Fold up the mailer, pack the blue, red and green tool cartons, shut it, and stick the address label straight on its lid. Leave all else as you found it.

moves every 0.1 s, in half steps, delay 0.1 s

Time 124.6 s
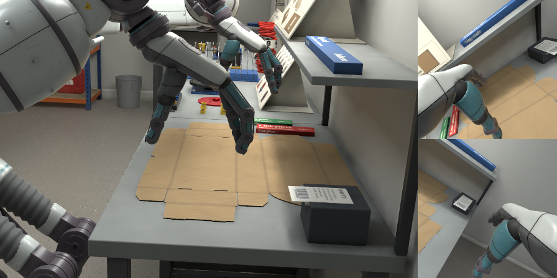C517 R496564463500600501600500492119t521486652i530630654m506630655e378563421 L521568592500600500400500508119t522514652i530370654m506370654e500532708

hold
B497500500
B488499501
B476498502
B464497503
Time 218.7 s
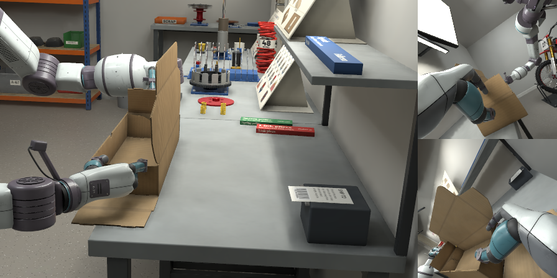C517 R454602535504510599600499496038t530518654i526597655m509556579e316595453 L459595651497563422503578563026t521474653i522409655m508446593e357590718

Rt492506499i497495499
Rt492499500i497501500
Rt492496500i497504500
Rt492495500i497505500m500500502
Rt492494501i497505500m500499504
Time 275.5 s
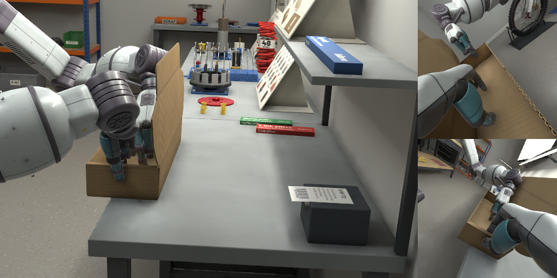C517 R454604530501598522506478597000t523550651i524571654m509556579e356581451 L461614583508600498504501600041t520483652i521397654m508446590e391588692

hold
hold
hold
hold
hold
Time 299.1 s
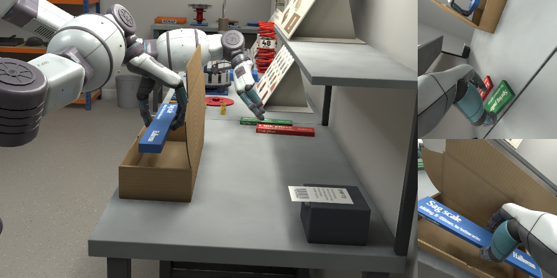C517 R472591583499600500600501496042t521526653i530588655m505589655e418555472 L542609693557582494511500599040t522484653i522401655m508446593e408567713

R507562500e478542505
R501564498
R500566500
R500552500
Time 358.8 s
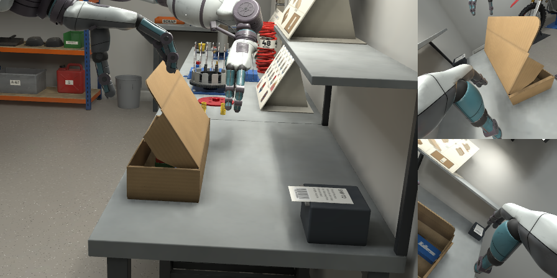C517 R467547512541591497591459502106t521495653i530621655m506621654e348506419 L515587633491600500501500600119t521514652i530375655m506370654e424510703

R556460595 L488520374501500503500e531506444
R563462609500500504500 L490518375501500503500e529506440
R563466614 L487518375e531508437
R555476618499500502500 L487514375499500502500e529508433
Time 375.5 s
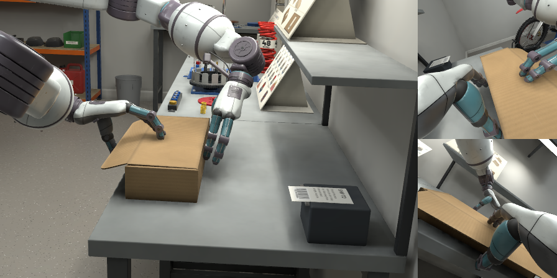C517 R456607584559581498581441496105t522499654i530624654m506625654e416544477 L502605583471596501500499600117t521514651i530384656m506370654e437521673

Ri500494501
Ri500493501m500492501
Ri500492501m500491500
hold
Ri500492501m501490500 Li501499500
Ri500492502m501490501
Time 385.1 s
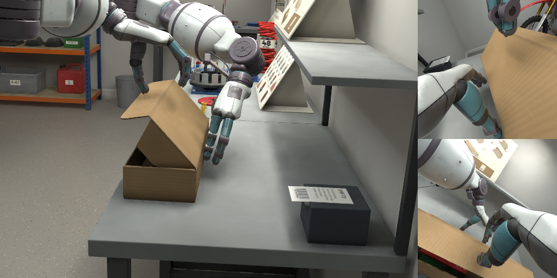C517 R472567584525597498597475494075t522510653i530606654m506606654e419514470 L502605583471596501500499600119t521514652i530370654m506370654e437521673

R490532501500500500500e498518499
R483536501501500503500e498520499
R483534501501500503500
R483534501500500504500
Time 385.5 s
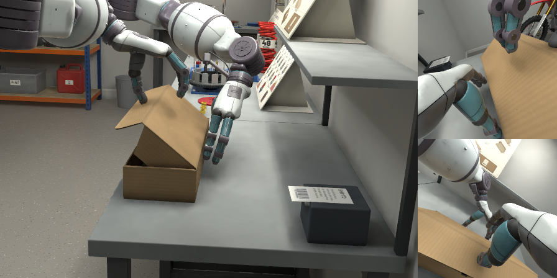C517 R469574584524597499597476494075t522510653i530606654m506606654e419518470 L502605583471596501500499600119t521514652i530370654m506370654e437521673

R486530500
R490528501500500504500
R500528500501500506500
R510528499502500508500
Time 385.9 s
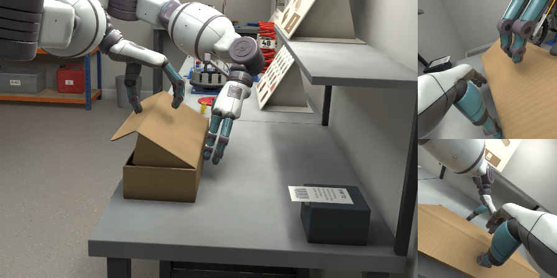C517 R467579584521598499598479494075t521510653i530606654m506606654e418521470 L502605583471596501500499600119t521514652i530370654m506370654e437521673

R515526498501500510500t500501500e500502500
R520524498501500510500t500503500
R523520498500500512500
R523520498501500513500t500506500
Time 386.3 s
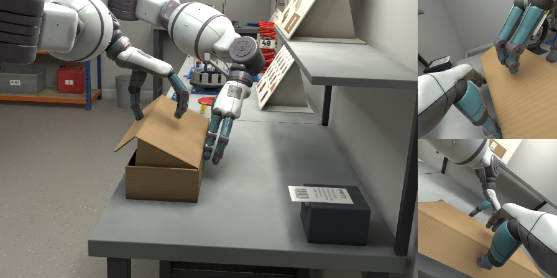C517 R469585584513599499599487494079t521506653i530606654m506606654e418522471 L502605583471596501500499600119t521514652i529370654m506370654e437521673

R525516497501500513500 Li501500500
R527518498501500513500t500510500 Lt501500500
R527516498502500511500t500512500
R525516497502500508500t501514500
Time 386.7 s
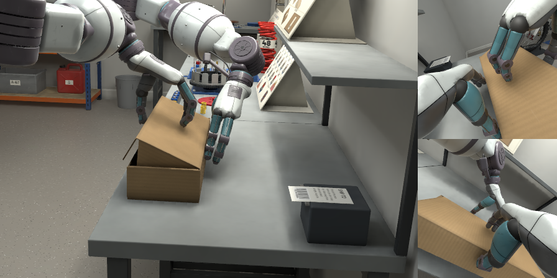C517 R473588584503600500600497495082t520503653i530606654m506606654e419523472 L502605583471596501500499600119t520514652i528371654m506370654e437521673

Rt501516500e502496504 Lt503500500i503499500
R511504498500500500500t501517500 Lt504500501
Rt501519500 Li504499500
Rt501520500 Lt506500500i505499500
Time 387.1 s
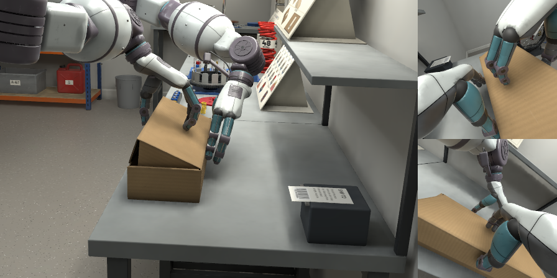C517 R474590584498600500600502495082t521503653i530606654m506606654e419523472 L502605583471596501500499600119t518514652i528370653m506370654e437521673

R508504498t501522500
R501512498499502490500t502523500 Lt507500500i505500500
R494520498497502482500t502524500 Li505500500
R489526498498500477500t502526500 Lt507500500i506500500
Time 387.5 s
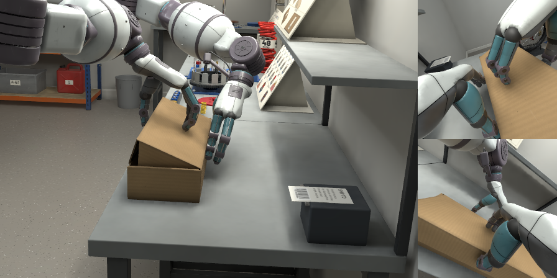C517 R474590584501600500600499494081t521504653i530606654m506606654e419523472 L502605583471596501500499600119t519513651i529370653m506370654e437521673

R488524500500500478500t502526500 Lt507500500
R484520499499500487500t502526499 Lt507500500
R481518500499500497500t501513500i500498500 Lt507499500i505501501
R478518500501502503500t501509500i500494500m500495500e499506502 Lt507498501
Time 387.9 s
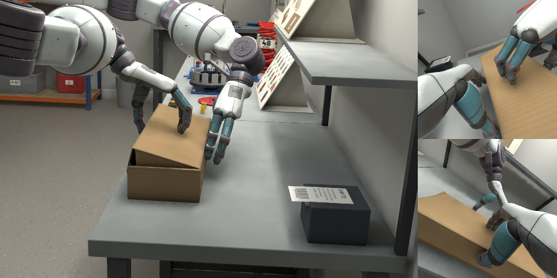C517 R470594584512599499599488495076t521511653i530606654m506610654e418527471 L502605583471596501500499600119t522514651i531370653m506370654e437521673

R476520501t501511500i500491500m500491500e499506502 Lt506496501
R476522501499500497500t501510500e497514501 Lt505496501i501501500
R478526500498500492500t500505500i500495500m500493500e497518501 Li500501500
R483526501498500492500i500496500m500494500 Li499501500
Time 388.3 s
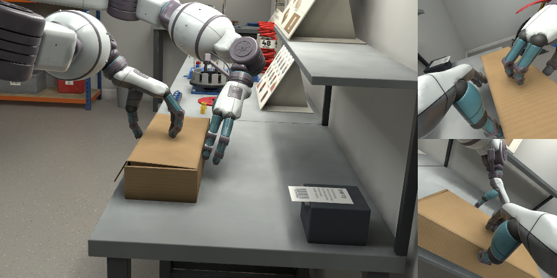C517 R466597584514599499599486495064t522518654i530601655m506604654e417529471 L502605583471596501500499600119t525511652i533370654m506370654e437521673

R487528501500500493500i500495500 Lt504499500
R488532500500500496500t500499500i500496500 Lt503499500i499501500
R488536500498500499500t500499500m500494500 Lt504499500i499501500
Rt500499500i500496500 Lt502499500i499501500
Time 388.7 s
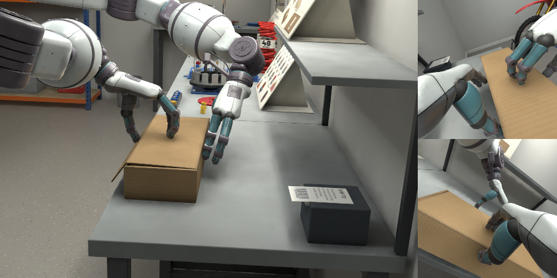C517 R464598584523597499597477494068t521516653i530603655m506607654e417532471 L502605583471596501501499600119t525510652i531371653m506370654e437521672

Rt500499500 Li499501500
Rt500499500i500495500m500492500 Lt504499501i499503501
Lt502498501i499506502
Rt500499500 Li499500500
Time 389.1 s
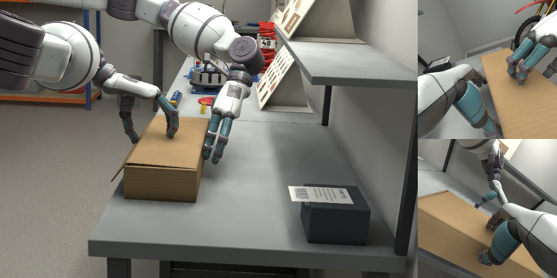C517 R464598584524597499597476494070t521515653i529604655m506608654e417533472 L501605583471596501501499600117t524510652i530374654m506370654e437521672

Lt501498500i500497499
R497530498501500510500 Li500495499
hold
hold
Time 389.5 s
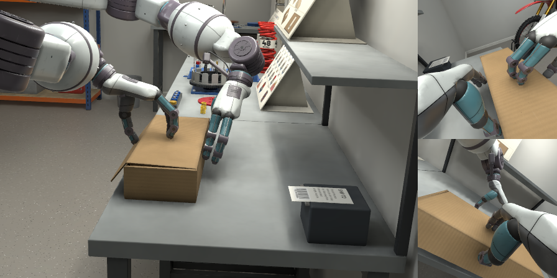C517 R464598584525597499597475494071t521514653i529604655m506608654e417533471 L501605583471596502501499600119t523509652i530370653m506370654e437521672

Ri500495500
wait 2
R496510500500500507500
R496490500501500503500e503488499
R496470500500500500500
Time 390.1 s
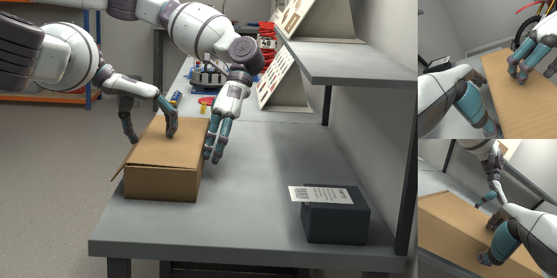C517 R463598584525597499597475495069t521514653i529602655m506606654e417533471 L502605583471596501501499600118t523509652i530370653m506370654e437521673

R497454501499500494500t500497500i500504500m500501500
R496450500500500493500t500496500i500506500m500505500
R497456501500500493500t500496500e503478499
R500472500
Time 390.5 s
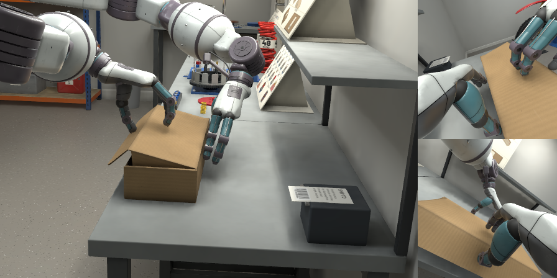C517 R463589584529596499595471495073t521511653i529604655m506604654e417530471 L502605583471596501500499600117t524508652i530370653m506370654e437521673

Rt500499500
hold
hold
Rt501501500
hold
hold
Lt500499500
hold
R500500500
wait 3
